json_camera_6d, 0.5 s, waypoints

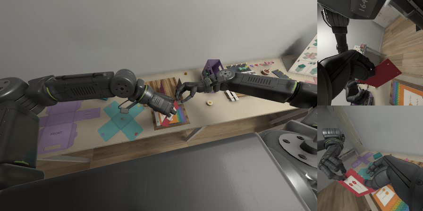R 96 -28 470, -62 79 -1, -74 -58 34, 16, tips 13 25 104, 18 54 105, 3 54 106, -10 54 102, -24 56 92. L 39 29 422, 39 28 88, -81 -36 47, 0, tips 12 -35 104, 21 -43 105, 5 -45 105, -9 -36 47, -18 -35 43. Base. Head -12 60. Camera 1419, 0 -50 -87
{"right": {"position": [0.096, -0.028, 0.470], "rotation": [-0.258, -0.214, -0.942, -0.743, -0.579, 0.335], "gripper": 0.016, "thumb": [0.013, 0.025, 0.104], "index": [0.018, 0.054, 0.105], "middle": [0.003, 0.054, 0.106], "ring": [-0.010, 0.054, 0.102], "little": [-0.024, 0.056, 0.092]}, "left": {"position": [0.039, 0.029, 0.422], "rotation": [-0.447, 0.891, -0.086, -0.806, -0.359, 0.470], "gripper": 0.000, "thumb": [0.012, -0.035, 0.104], "index": [0.021, -0.043, 0.105], "middle": [0.005, -0.045, 0.105], "ring": [-0.009, -0.036, 0.047], "little": [-0.018, -0.035, 0.043]}, "base": [0.000, 0.000, 0.000], "head": [-0.205, 1.048]}

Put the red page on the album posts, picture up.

{"right": {"position": [0.088, -0.011, 0.472], "rotation": [-0.291, -0.237, -0.927, -0.703, -0.604, 0.375], "gripper": 0.016, "thumb": [0.012, 0.025, 0.105], "index": [0.018, 0.054, 0.105], "middle": [0.003, 0.053, 0.105], "ring": [-0.010, 0.054, 0.102], "little": [-0.024, 0.056, 0.092]}, "left": {"position": [0.039, 0.028, 0.422], "rotation": [-0.446, 0.891, -0.086, -0.806, -0.359, 0.470], "gripper": 0.000, "thumb": [0.014, -0.049, 0.099], "index": [0.018, -0.034, 0.101], "middle": [0.005, -0.039, 0.102], "ring": [-0.009, -0.036, 0.047], "little": [-0.018, -0.035, 0.042]}, "base": [0.000, 0.000, 0.000], "head": [-0.206, 1.047]}
